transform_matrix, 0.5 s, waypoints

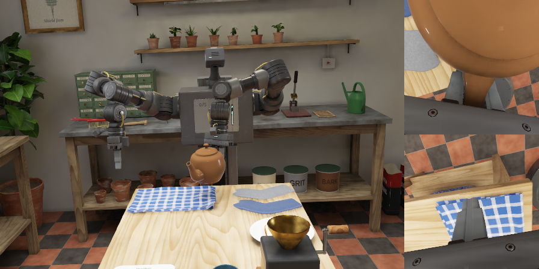R 564 -396 1001, 15 0 -99, -99 1 -15, 0. L 510 -5 981, 16 -9 -98, -51 -86 0, 17. Camera 2132 -11 1501, -97 -3 -24, -2 100 -5
right matrix: -0.006 -0.989 0.149 0.564 -1.000 0.006 -0.001 -0.396 0.000 -0.149 -0.989 1.001; gripper: 0.000
left matrix: 0.842 -0.515 0.160 0.510 -0.506 -0.857 -0.095 -0.005 0.186 -0.001 -0.983 0.981; gripper: 0.017

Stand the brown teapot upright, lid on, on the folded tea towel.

right matrix: -0.006 -0.989 0.149 0.563 -1.000 0.006 0.000 -0.395 -0.001 -0.149 -0.989 1.001
left matrix: 0.830 -0.527 0.182 0.517 -0.515 -0.850 -0.113 -0.107 0.214 0.000 -0.977 0.973; gripper: 0.000
